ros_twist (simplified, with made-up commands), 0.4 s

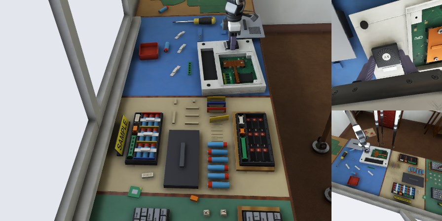R 687 -89 810, 1 0 -100, -7 100 0, 54. Base. Camera 813 1228 1679, 11 -71 -69, -99 -7 -8

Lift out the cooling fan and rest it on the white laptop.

twist: {linear: {x: 0.000, y: 0.000, z: 0.000}, angular: {x: 0.00, y: 0.00, z: 0.00}}
gripper: {position: 0.069}
cmd_vel: {linear: {x: 0.000, y: 0.000}, angular: {z: 0.000}}
